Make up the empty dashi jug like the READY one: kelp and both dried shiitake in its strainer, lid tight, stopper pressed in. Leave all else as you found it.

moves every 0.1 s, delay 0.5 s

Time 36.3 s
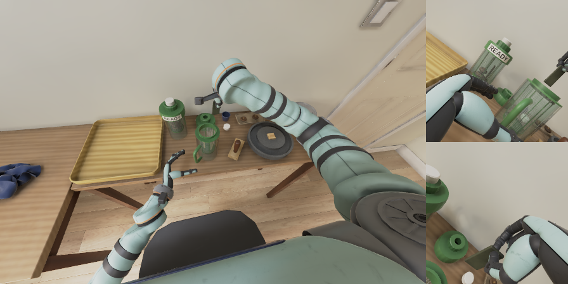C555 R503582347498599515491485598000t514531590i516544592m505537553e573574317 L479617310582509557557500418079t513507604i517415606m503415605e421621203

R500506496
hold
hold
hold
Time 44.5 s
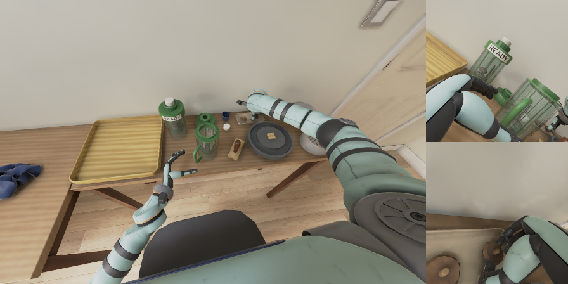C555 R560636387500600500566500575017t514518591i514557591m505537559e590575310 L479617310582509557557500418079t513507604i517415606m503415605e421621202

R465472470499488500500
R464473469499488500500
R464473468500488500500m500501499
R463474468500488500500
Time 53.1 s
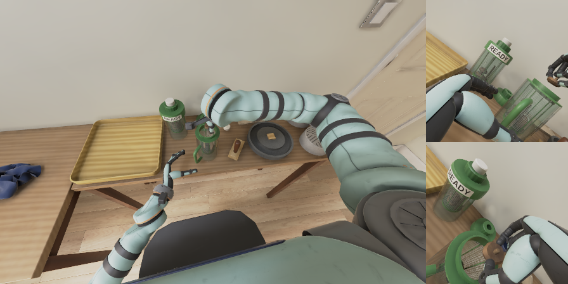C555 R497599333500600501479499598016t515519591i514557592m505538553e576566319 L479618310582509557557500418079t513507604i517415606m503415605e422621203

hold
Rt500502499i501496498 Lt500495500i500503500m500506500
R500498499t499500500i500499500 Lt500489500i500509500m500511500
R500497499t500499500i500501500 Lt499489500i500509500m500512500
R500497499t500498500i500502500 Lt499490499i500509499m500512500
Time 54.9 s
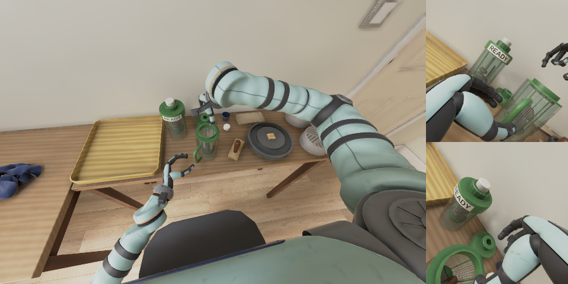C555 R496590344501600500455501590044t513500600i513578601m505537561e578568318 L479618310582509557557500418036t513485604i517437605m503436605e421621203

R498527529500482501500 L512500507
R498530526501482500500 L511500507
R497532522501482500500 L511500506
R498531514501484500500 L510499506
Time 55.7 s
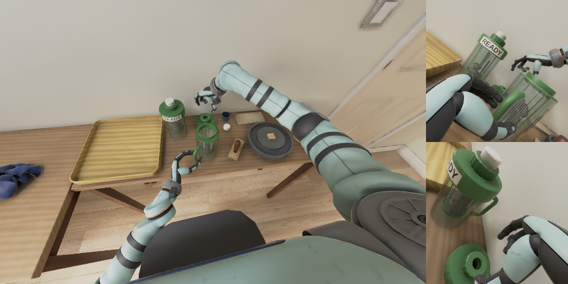C555 R494611373500600499415500552044t513501600i513578601m505536562e568578316 L487618315582509557557500418035t513484604i517437605m503437605e429624208

R500498498500500500500
hold
L500499499
hold
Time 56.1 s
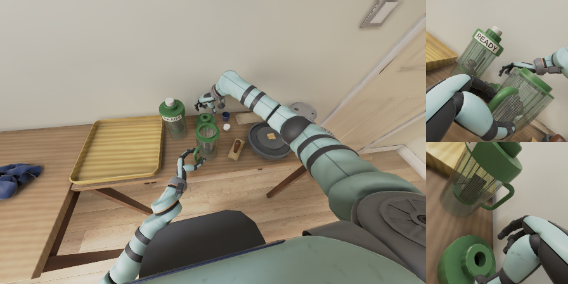C555 R493621377500600500408500538044t513501600i513578601m505536562e564580316 L490619317582509557557500418035t513484604i517437605m503437605e431624210

hold
L500500499
hold
hold
hold
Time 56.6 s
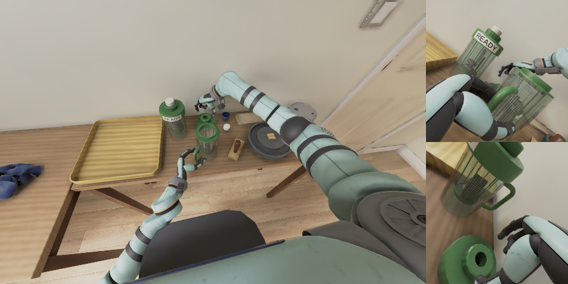C555 R493621377500600500408500538044t513501600i513578601m505536562e564580316 L490619317582509557557500418035t513484604i517437605m503437605e431624210

Rm500500501
Rt500497502i501503502m499501510
Rt500493504i503505504m499509527
Rt501491503i504507503m498533539
Rt501492501i504505502m499550532
Rt500495500i503505500m499539516
Rm500523502
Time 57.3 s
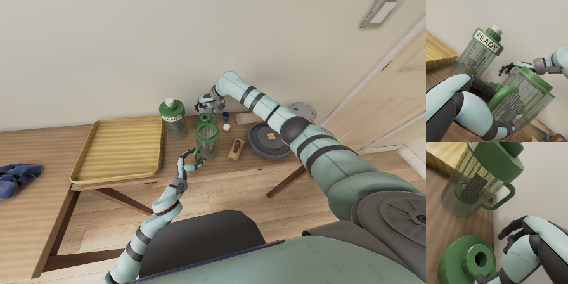C555 R493621377500600500408500538044t513501600i513578601m505536563e564580316 L490619317582509557557500418035t513484604i517437605m503437605e431624210

Rm500511499
hold
hold
hold
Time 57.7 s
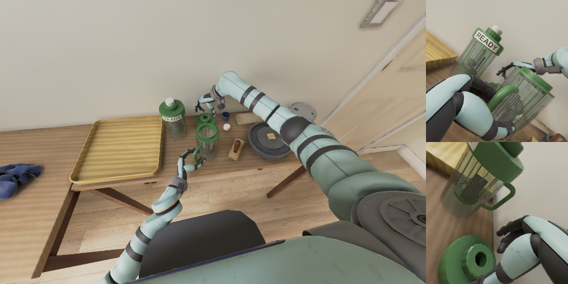C555 R493621377500600500408500538077t514491604i517587605m503573605e564580316 L490619317582509557557500418035t513484604i517437605m503437605e431624210

hold
hold
hold
hold
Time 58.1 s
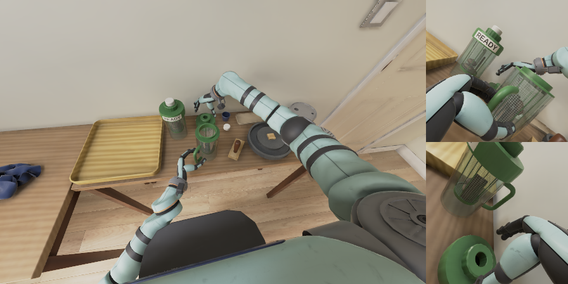C555 R493621377500600500408500538081t513489603i518588605m503590605e564580316 L490619317582509557557500418035t513484604i517437605m503437605e431624210

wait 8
R500508499t499507501i500498500m500497500
R500517499t499510501i500495500m500492500
R500518499i500496500m500489500
R500515499t500506500i500499499m500494500
R500508498m500496500
R501501498i500503498m500498500
Rt500502500i500507498m500499500
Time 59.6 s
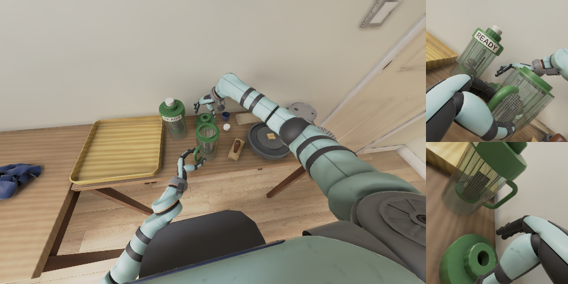C555 R493625377500600500408500538078t513495604i518583606m503587605e563582315 L490619317582509557557500418035t513484604i517437605m503437605e431624210

R500498499t500506501i500504499m500498500
Rt500502500i500503498m500497500 Lt500497500i500503500m500503500
Rt500507500i500495499m500491500 Lt500495500i500505500m500505500
Rt500510500i500494499m500488500 Li500505500
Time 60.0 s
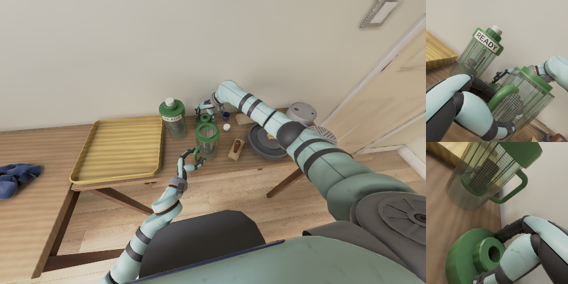C555 R493629377500600500408500538066t513501604i518579607m503579605e563584314 L490619317582509557557500418035t513484604i517437605m503437605e431624210

Rt500505500m500489500 Lt500496500i500505500m500505500
Rt500504500i500494499m500495500 Lt500496500i500505500m500505500
Rt500498500i500491499m500501500 Li500506500m500505500
Rt499500500i500498500m500499500 Lt500496500i500506500m500505500
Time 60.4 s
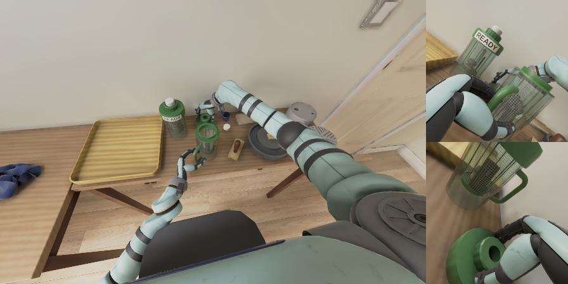C555 R493629377500600500408500538060t513505604i517580607m503575605e562584314 L490619317582509557557500418030t513482604i517439605m503439605e431624210

Rt500510499i500499500m500496499 Lt500496500i500506500m500505500
Rt501522497i500493500m500492499 Lt500496500i500505500m500505500
Rt502528494i500487499m500490498 Lt500496500m500504500
Ri500487499m500488498 Lt500496500
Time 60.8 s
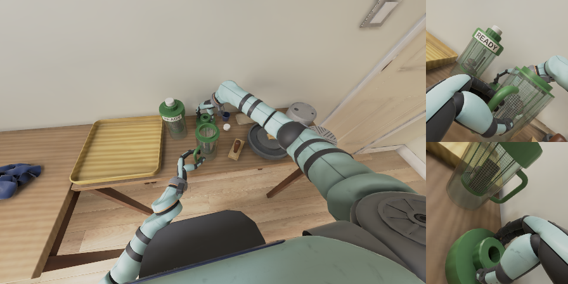C555 R493629377500600500408500538048t513509605i517571605m503569605e562584314 L490619317582509557557500418020t513477604i517445606m503445605e431624210

Rt502527493i499484497m501484496 Lm500501500
Lt500495498i500505498m500502499
Lt499499500i501500500m500501500
R500497499500499500500t501526494i500487498m501486497 Lt500496499i500503499m500502499
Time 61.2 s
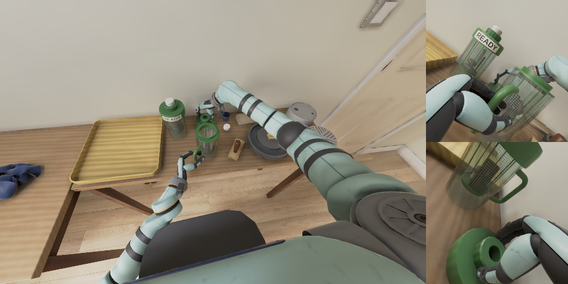C555 R493629377500600500408500538044t513512604i518569606m503569605e562584314 L490619317582509557557500418009t513473604i517451606m503451605e431624210

R500487499500495500500t500524495i500489499 Lt501492497i500505498m500503499
R500477498500492500500t500521496i500490499m500488498 Lt501486495i499509496m500504498
R500471496500488500500t500519496i499492499m500490498 Lt499503501i500497501m500498501
R500467494500484500500t500517497i499493500m500489498
R500467492500482500500 Lt500505502
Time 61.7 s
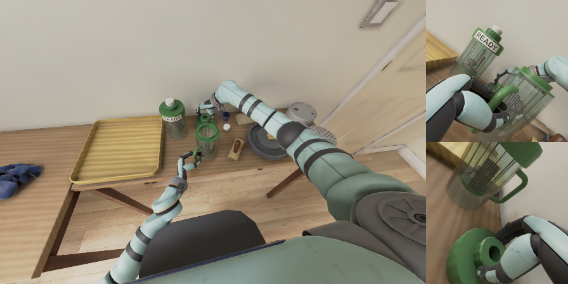C555 R493629377500600500407500538044t514512605i518568605m503568605e562584314 L490619317582509557557500418003t513469604i518454605m503453605e431624210

R501468490500482500500
R501468488500482500500t500520497i500491499
R501469486499482499500t500522495i500489498m501487497
R501470484499482499500t500524495i500488498
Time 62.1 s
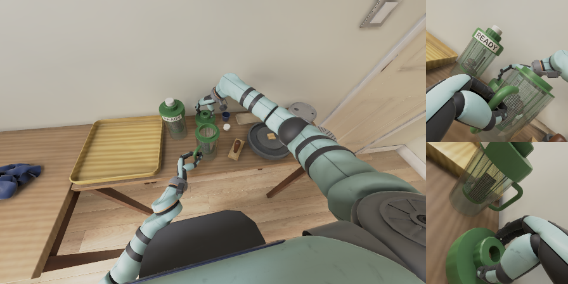C555 R493620376500600500403500524044t513512604i518569605m503568606e562578317 L490619317582509557557500418000t512465603i517455604m503454604e431624210

R501471483500482500500
R502472481500482500500i499489499
R502473480499482500500t500523495i499490499
R502475478499482500500
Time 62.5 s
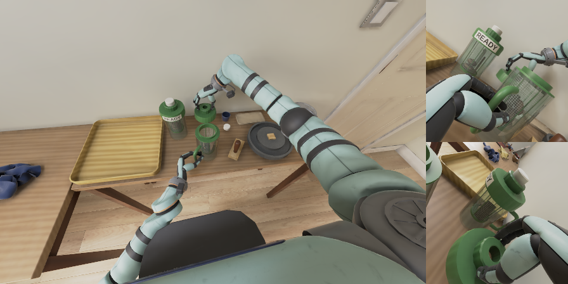C555 R494606372500600500400500496044t513512605i518568606m503568606e562572319 L490619317582509557557500418004t512469604i517453605m503452605e431624210

R502475477500482500500t500522496m501488497
R502477475499482499500
R502479474499482499500
R502482472499482500500t500521496i500491499
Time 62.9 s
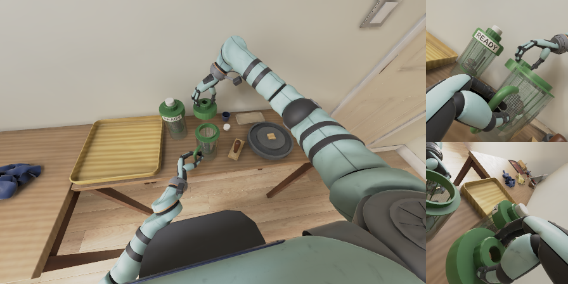C555 R494594364500600501405500469044t513512605i518568605m503568606e562566321 L490619317582509557557500418004t512469604i517453605m503452605e431624210

R502484471499482500500
R503488470500482499500t501520496
R503494468500482499500
R503504470499482500500
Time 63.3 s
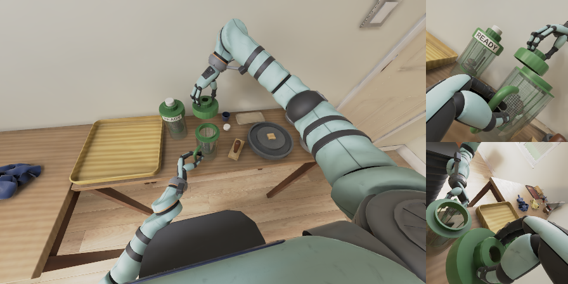C555 R495584354500600500417500445044t513512605i518568605m503568606e563561322 L490619317582509557557500418004t512469604i517453605m503452605e431624210

R502513475499483500500
R501517483499485500500t501522496
R501516492499489499500
R500509497499494499500
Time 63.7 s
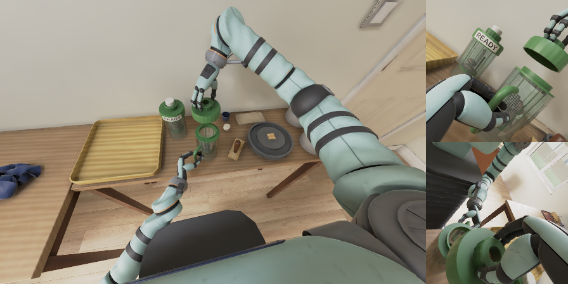C555 R496579342500600501435501424044t513511605i518568605m503568606e565559323 L490619317582509557557500418004t512469604i517453605m503452605e431624210

hold
R500499498
hold
hold
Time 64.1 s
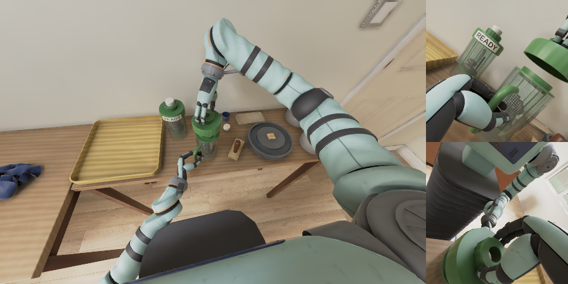C555 R497585333500600500455500411044t513511605i518568605m504568606e564563322 L490619317582509557557500418004t512469604i517453605m503452605e431624210

R500498499
R500499499
R501502499501500501500
R501504498501500502500
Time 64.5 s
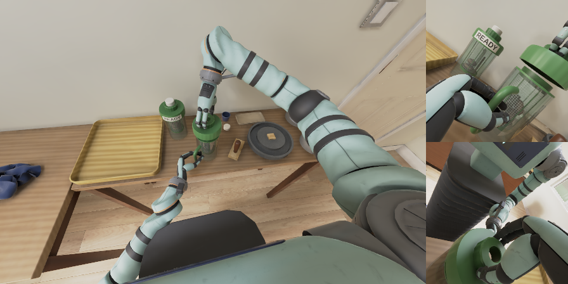C555 R497587333501600500458500409044t513511605i518568605m504568606e564563322 L490619317582509557557500418004t512469604i517453605m503452605e431624210

R501503498
R501503499500500501500
R501504499500500501500
R500505499
R500504499
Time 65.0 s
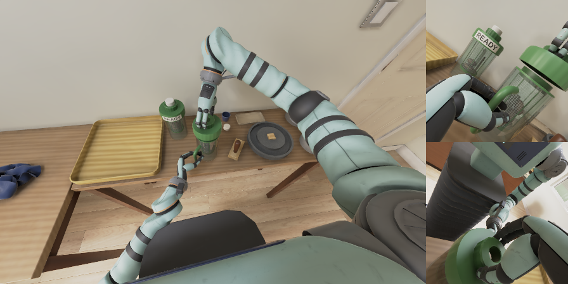C555 R497588333500600500458500409044t513511605i518568605m504568606e565564321 L490619317582509557557500418004t512469604i517453605m503452605e432624210

R500503499
R500503499
R500503499
R500503498
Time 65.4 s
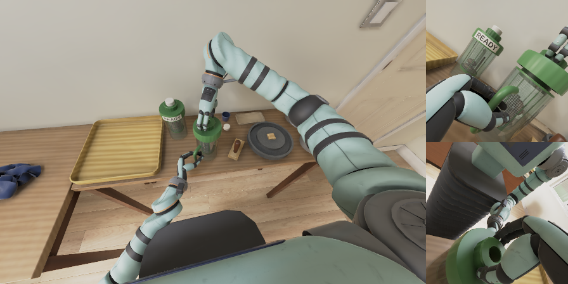C555 R498590333498600500458499409044t513511605i518568605m504568606e565567321 L490619317582509557557500418004t512469604i517453605m503452605e431624210

R500503498
R500501499
R500498499t502522495i498491499
hold
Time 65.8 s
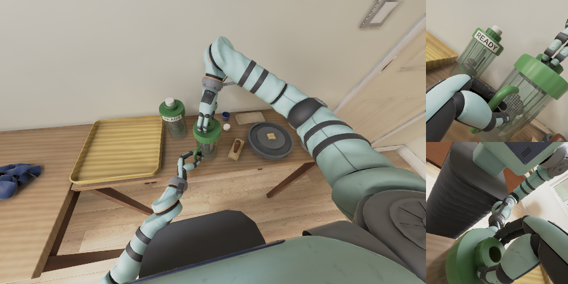C555 R498592333498600500458499409044t513511605i518568605m504568606e565568320 L490619317582509557557500418004t512469604i517453605m503452605e431624210

hold
hold
hold
hold
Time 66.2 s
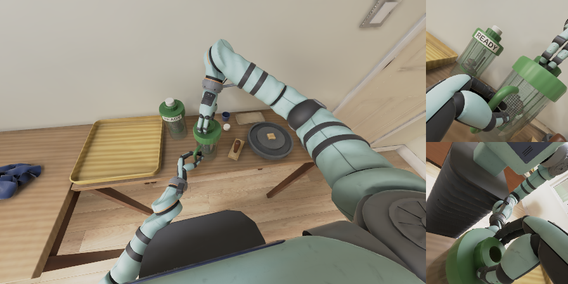C555 R498593333498600500458499409044t513511605i518568605m503568605e565568321 L490619317582509557557500418004t512469604i517453605m503452605e431624210

R500499499501510500500
R500499498501529500500
R500499498500544501500
R500500499500549501500
R500500499500543501500
R499499499500530501500
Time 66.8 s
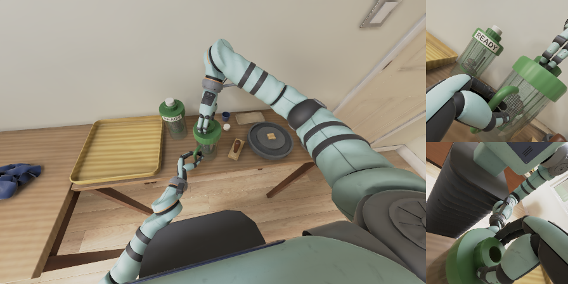C555 R498593333498600500456500410044t513511604i517568605m503568605e566569320 L490619317582509557557500418004t512469604i517453605m503452605e431624210

R499500499500521500500
R499500500500517500500
R499500499500516500500
R500500499500516500500
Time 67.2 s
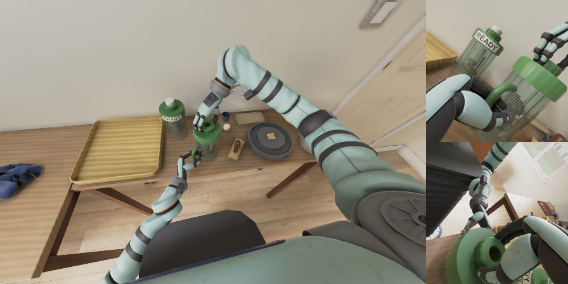C555 R497593333499600502412500453044t513511604i517568605m503568605e578576315 L490619317582509556557500418004t512469604i518452605m503452605e431624210

R500501500500523500500
R499501500500536500500t501521496i500491499
R499500499500545500500
R498500500500549501500
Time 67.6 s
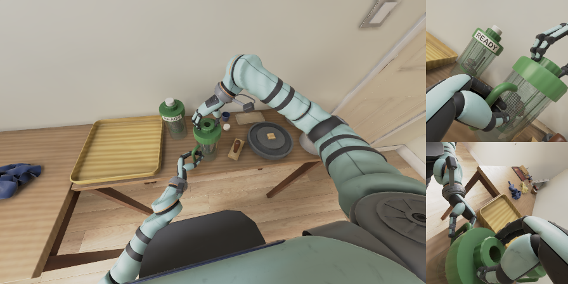C555 R497593333499600503401499484044t513511604i517568605m504568605e583576313 L490619318582509556557500418004t512469604i518452605m503452605e431624211

R498500501500543501500
R499499500500530501500 Li501501500
R499500500501521500500
R500500500501517500500
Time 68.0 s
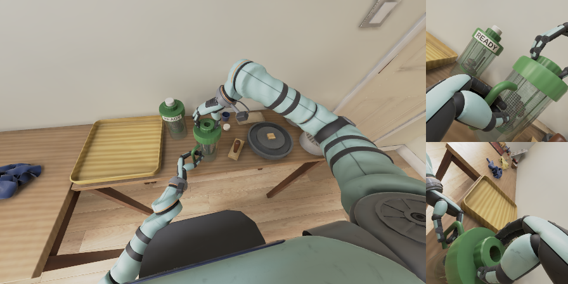C555 R497593333500600503404500528044t513511604i518568605m504568605e586574313 L490619318582509556557500418004t512469604i518452605m503452605e431624211

R500500500500516500500
R500500501500516500500
R499500501501523500500
R499500500500536499500 Li499500500
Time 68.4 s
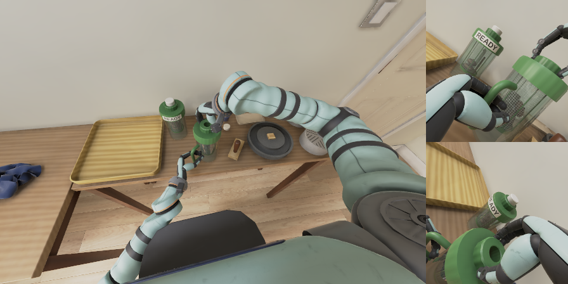C555 R497593333500600502433499574044t513511604i518568605m504568605e583569316 L490619318582509557557500418004t512469604i518452605m503452605e431624211

R500499501500539499500
R500499501501530499500
R500500501501521499500
R501500501501517499500t503521496 Li500501499
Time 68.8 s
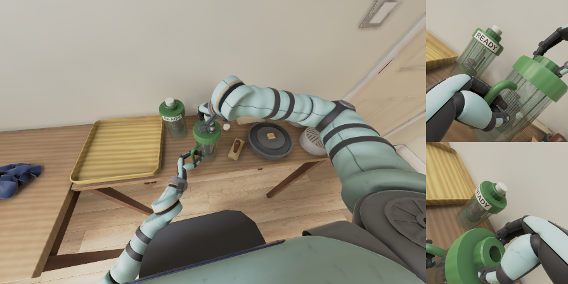C555 R496593333500600501460499592044t512511604i518568605m504568605e578565319 L490619318582509557557500418004t512469604i519452606m503452605e431624211

R502499500501516499500
R501499500501516499500
R500500501500513499500
R500499501500507499500
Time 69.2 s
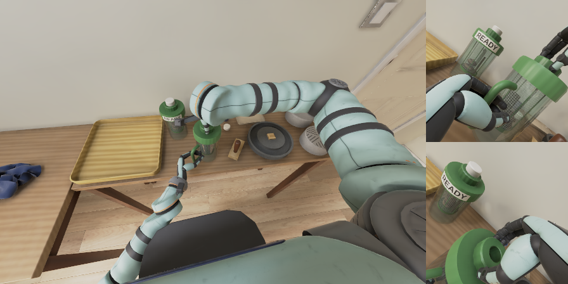C555 R496593333501600500502500600044t512511604i518568605m504568605e568552323 L490619318582509557557500418004t512469604i518452606m503452605e432624211

R501499500t504522496
hold
hold
R500499499500500500500 Li500500501
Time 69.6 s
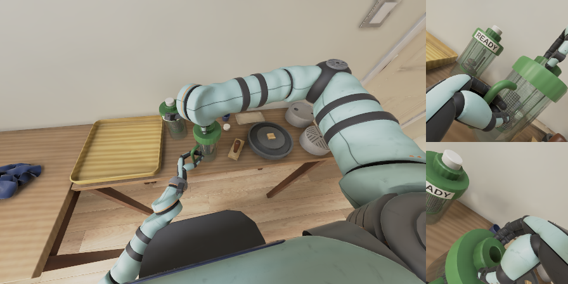C555 R496593333501600501526499597044t512511604i518568605m504568605e562543324 L490619318582509557557500418004t512469604i518453605m503452605e431624211

hold
hold
R501499500
Li500502499
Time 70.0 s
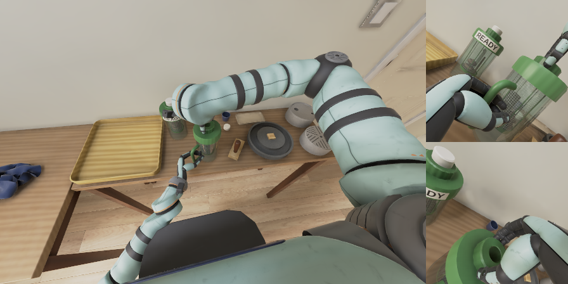C555 R496593333501600500529499596044t513511604i518568605m504568605e561542324 L490619317582509556557500418004t512469604i518453605m503452605e431624211

hold
hold
hold
hold
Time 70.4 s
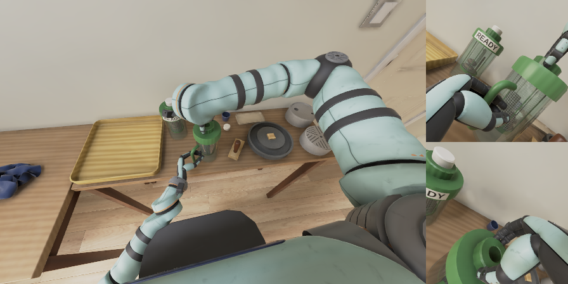C555 R496593333500600500529500596044t513511604i518568605m504568605e562542324 L490619317582509556557500418005t512469604i518452606m503452605e431624210

hold
hold
Ri499492499 Li499500500
hold
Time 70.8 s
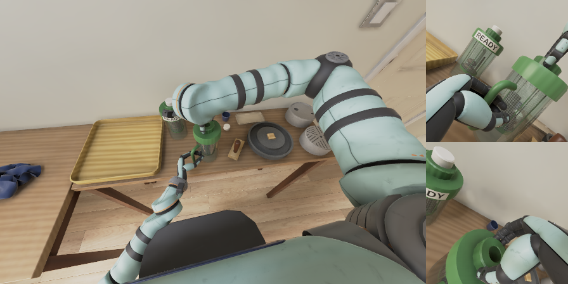C555 R496593333500600500529500596044t513511604i518568605m504568605e562542324 L490619317582509556557500418004t512469604i518453605m503452605e431624211

hold
hold
hold
Rt503521496 Li501500500
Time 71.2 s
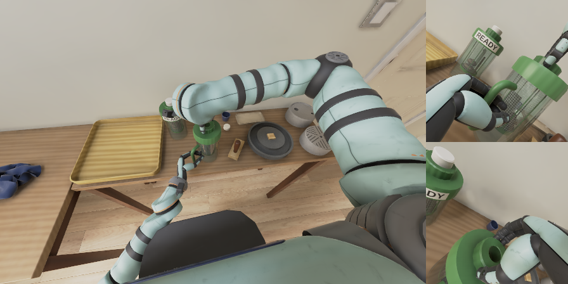C555 R496593333500600500529500596044t513511604i518568605m504567605e562542324 L490619317582509556557500418004t512469604i518453605m503452605e431624211

hold
hold
hold
hold
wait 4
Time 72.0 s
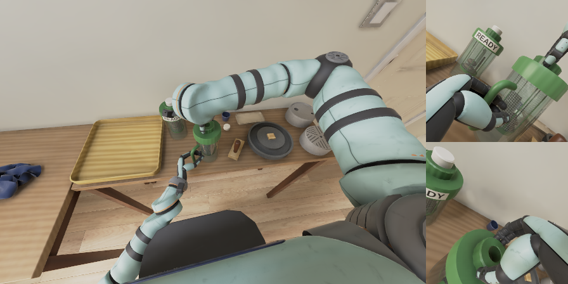C555 R496593333500600500529500596044t514511604i518568605m504567605e562542324 L490619317582509556557500418004t512469604i518452605m503452605e431624211

hold
Rt502517498i499495500m500492498
Rt501508501i499507499m500497498
Rt499487501i499520496m500514498
Rt500469494i500537488m500531493
Rt500461485m500539488
Rt500471485i501523488m500528489
Rt499484489
Rt499492493m500507495
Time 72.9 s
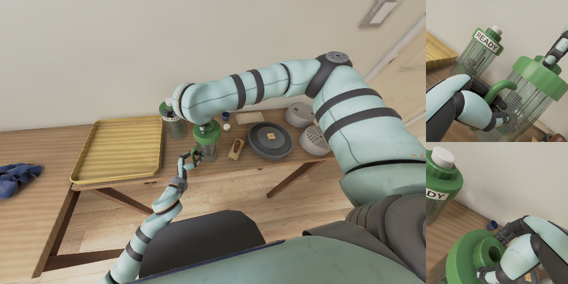C555 R496593333500600500529500596047t514510605i517571605m503568605e562542324 L490619318582509556557500418004t512469604i518452605m503452605e431624211

hold
Rt500499498
Re500491500
Re494468497
